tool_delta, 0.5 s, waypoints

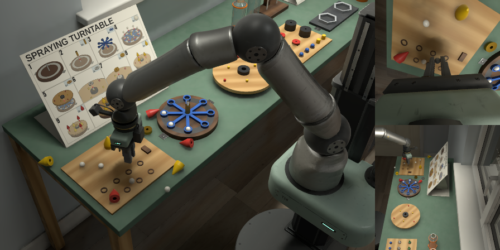R -156 915 826, 0 100 0, 27 0 96, 15. Camera 978, 0 69 72, 100 -1 0

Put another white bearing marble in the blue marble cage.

R421606490500500500497
